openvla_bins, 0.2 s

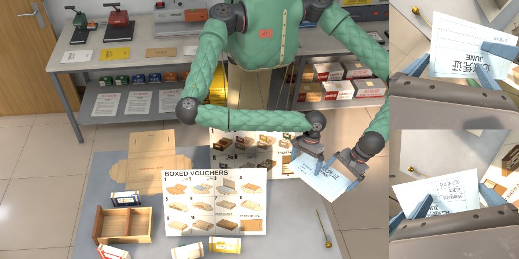R 467 153 1476, -3 87 48, -61 -40 69, 110. L 584 196 1421, -35 70 62, -54 -69 48, 110. Base. Camera 1372, -5 -70 -72

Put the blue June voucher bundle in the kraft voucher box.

146 111 133 127 115 115 255 150 105 138 127 117 117 255 128 128 128
